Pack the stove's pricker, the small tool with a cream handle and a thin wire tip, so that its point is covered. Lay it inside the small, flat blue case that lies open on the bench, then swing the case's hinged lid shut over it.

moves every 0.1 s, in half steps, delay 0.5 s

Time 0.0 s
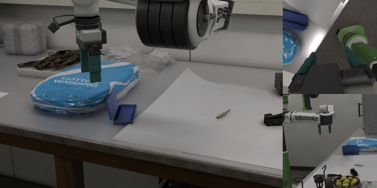C519 R466585545500600500535500406094e547542542

hold
R514502507500498500500e518488495
R537508518500494500500e543474487
R564514532500492500500e562478476
R581518541500488500500e574500465
R593520548500486500500
R597522550500484500460
R599522551500484500460
R599522549500484500460
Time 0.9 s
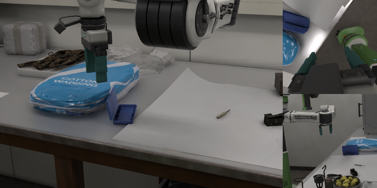C519 R471586548500600500537500407094e551539541

R597522550500484500500
R597522550500484500460
R597522550500484498463e539512462
R597524550502484498500e534512464
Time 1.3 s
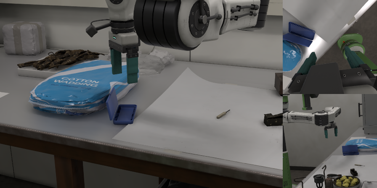C519 R494591559500600500548500412094e571540530

R597526549502486500500
R597528549500486500500
R595532548500484500500
R591538548500484498500
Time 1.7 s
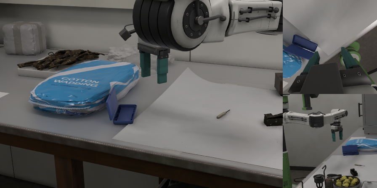C519 R512595569500600499557500418067e579541523

R591544546502484498500
R587550546502484500500
R583556544500484500500
R574562539500484500500
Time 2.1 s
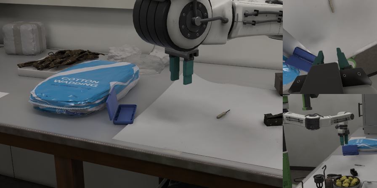C519 R533601579500600500566500425044e585543516

R558558530502488498500
R541548521502494498500
R521530513
R508512507
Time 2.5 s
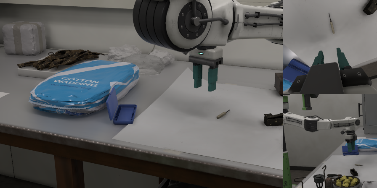C519 R552611589500600500574500433044e586545514

hold
hold
hold
hold
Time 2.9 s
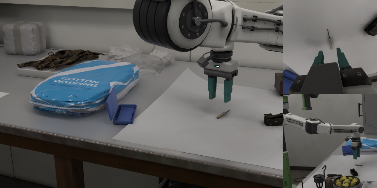C519 R564623595500600500579500438044e584550516

hold
R498498500
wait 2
R500502500500500500484
R502518500
R504536498
R504546498500498502500
R504546498
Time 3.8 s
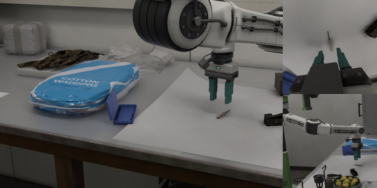C519 R564623596500600500579500438044e583551516

R502540500
R502528500
R500516500
hold
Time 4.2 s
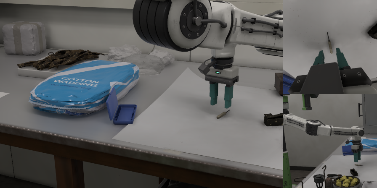C519 R565628595500600500579500438036e582553516

hold
R500498500500500500472
hold
hold
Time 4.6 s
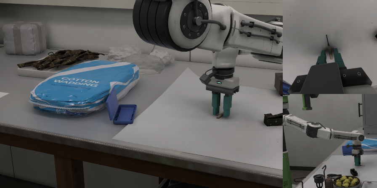C519 R565636596499600500579500439028e581557517

hold
hold
hold
hold
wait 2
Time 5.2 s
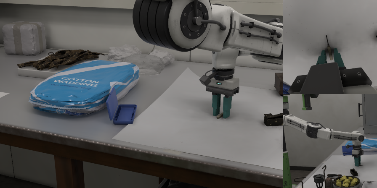C519 R565636596499600500579500439017e580557517

hold
R494474500500498500500
R484446499500494500500e510480499
R470422500500488500500e512468499
R456414499500484500500
R436418500498480500500
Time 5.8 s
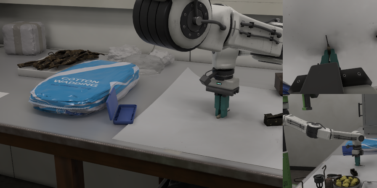C519 R565636596499600500579500439008e580557517

R416432498498480500500
R402452500500480500500
R394470501500478500500
R390486501500478500500
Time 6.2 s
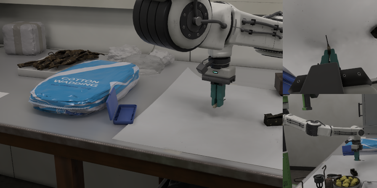C519 R560624596500600501583501444008e582554517

R388492499500480500500
R390494499500480502500
R390496501500478502500e443506540
R390496501500478500500e439508538
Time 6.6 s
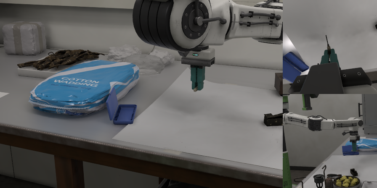C519 R542612595500600500590500457008e580546521

R390500499500480500500
R392506499500480500500
R400512499500482500500
R422514499500486502500
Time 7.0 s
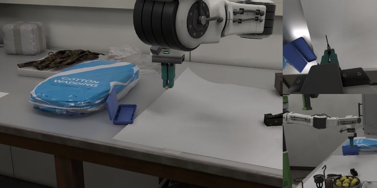C519 R519610596500600500596500472008e571544529

R446514500502490502500
R472508500
R490502499500498500500
hold
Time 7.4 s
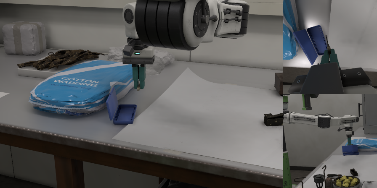C519 R496611596500600500599500487008e557546538

hold
hold
hold
hold
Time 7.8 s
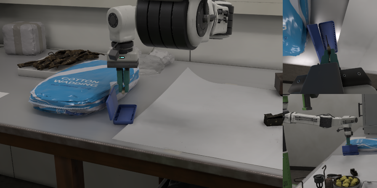C519 R486613596499600500600501493008e548547541

R502500498
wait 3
R500520502
R500542504500500498500
R500564504
R498572502502502500500
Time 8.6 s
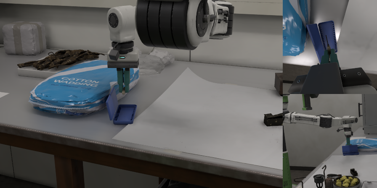C519 R486613595499600500600501493008e548547541

R500570500
R500556500
R500538500
R500526500500500498510
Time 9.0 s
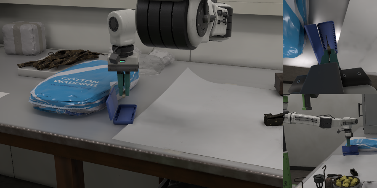C519 R486619596500600500600500493008e546551541

R500514500500500498509
R500504500500500500500
hold
R500498500
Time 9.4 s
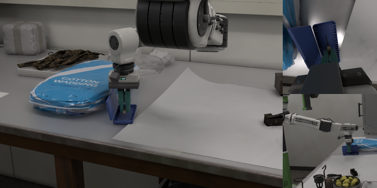C519 R486632596500600500600500492008e544556540

hold
hold
hold
R500466502500500500483
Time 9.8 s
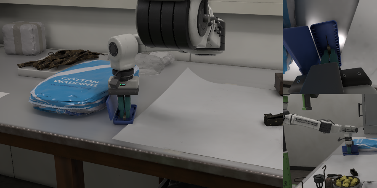C519 R486635596500600500600500492014e543558540

R498432502
R494406506
R483404509
R457422515
R431454517
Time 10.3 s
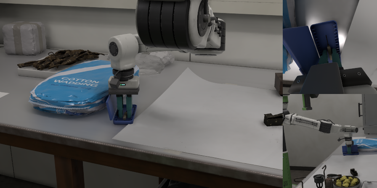C519 R486635596500600500600500492017e544556540

R423488517
R435512516
R461536509
R488546503
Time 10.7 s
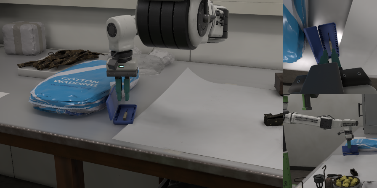C519 R484618598500600500600500492009e545548542

R502534500
hold
hold
hold
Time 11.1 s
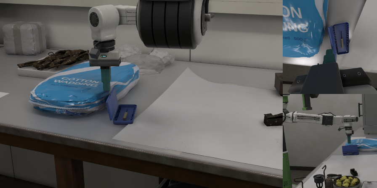C519 R469614602500600500600500492000e528547546

R522496495e522510495
R545494493e545510491
R557498494e553504489
R557506494
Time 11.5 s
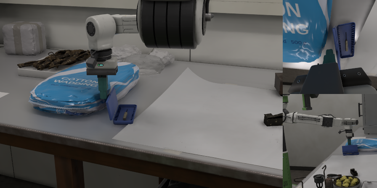C519 R469620602500600500600500492000e528549546

R557516494
R554524496500500502500
R544534497
R536542496
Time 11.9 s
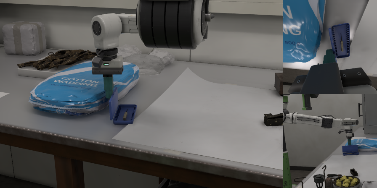C519 R476620601500600500600500492000e535550544

R522542497
R510536499
R502530500
R500530500
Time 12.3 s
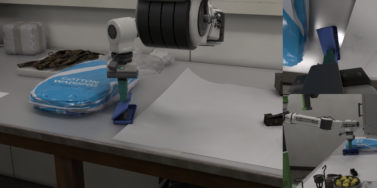C519 R486623600499600500600501492000e543552542

R500500500500500500510
R500500500500500500505
hold
hold
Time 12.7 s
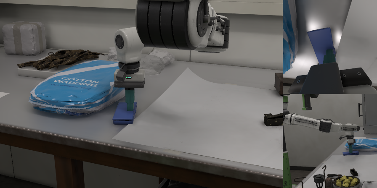C519 R490631599499600500600501492000e546556540

hold
R498480500
R498458498500500500540
R496434494500500500540
R493422486500500500540
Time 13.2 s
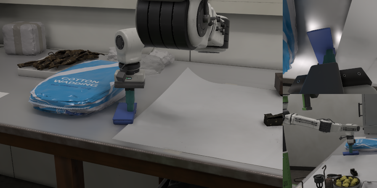C519 R490631600499600500600501492000e546556540

R486422475500500500540
R482432467500500500540
R482450467500500500540
R488466475500500500540
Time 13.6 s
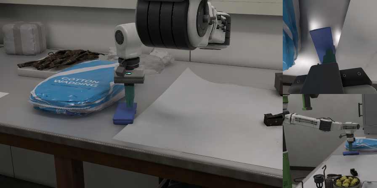C519 R490625599499600500600501492000e546554540

R493484486498500500540
R496494496498500500540
R498500500500500500540
R500500500500500500540
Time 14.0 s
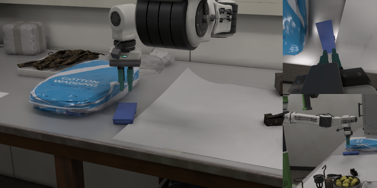C519 R487609593499600501600501492025e551545540

R502500498500500500533
hold
R500500500
hold
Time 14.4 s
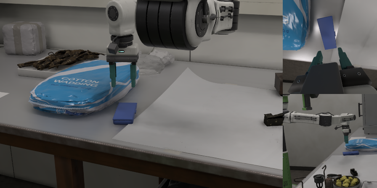C519 R486607591499600500600501492056e551544540

hold
hold
hold
hold
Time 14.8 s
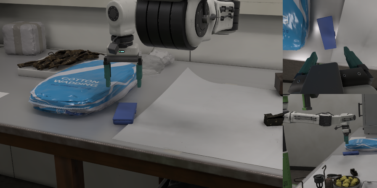C519 R486607591499600500600501492092e551544540

hold
hold
hold
hold
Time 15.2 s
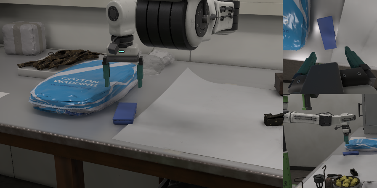C519 R486607591499600500600501492094e551544540

hold
hold
hold
hold
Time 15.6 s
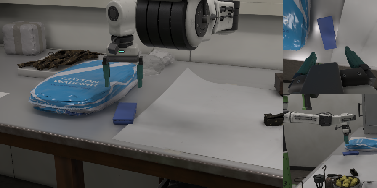C519 R486607591499600500600501492094e551544540

done
